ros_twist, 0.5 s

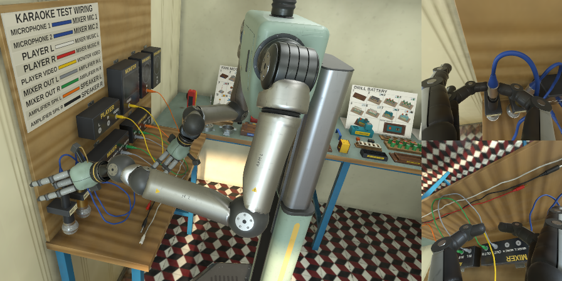R 357 -86 155, 35 -21 -91, 52 85 1, 20, tips 0 -20 129, 23 100 131, 0 18 131, -23 102 129. L 665 153 248, 87 -28 -40, -34 -94 -8, 12, tips 0 18 128, 23 -78 145, 0 -12 132, -23 -77 146. Base. Camera 278 898 821, -6 -88 -48, -100 2 9

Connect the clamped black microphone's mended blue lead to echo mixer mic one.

right_twist: {linear: {x: 0.000, y: 0.000, z: 0.000}, angular: {x: 0.00, y: 0.00, z: 0.00}}
right_gripper: {position: 0.020}
right_thumb: {thumb_x: 0.000, thumb_y: 0.000, thumb_z: 0.000}
right_index: {index_x: 0.000, index_y: 0.000, index_z: 0.000}
right_middle: {middle_x: 0.000, middle_y: 0.000, middle_z: 0.000}
right_ring: {ring_x: 0.000, ring_y: 0.000, ring_z: 0.000}
left_twist: {linear: {x: 0.007, y: -0.003, z: -0.025}, angular: {x: 0.00, y: 0.00, z: 0.00}}
left_gripper: {position: 0.000}
left_thumb: {thumb_x: 0.000, thumb_y: 0.000, thumb_z: 0.000}
left_index: {index_x: 0.000, index_y: 0.000, index_z: 0.000}
left_middle: {middle_x: 0.000, middle_y: 0.000, middle_z: 0.000}
left_ring: {ring_x: 0.000, ring_y: 0.000, ring_z: 0.000}
cmd_vel: {linear: {x: 0.000, y: 0.000}, angular: {z: 0.000}}
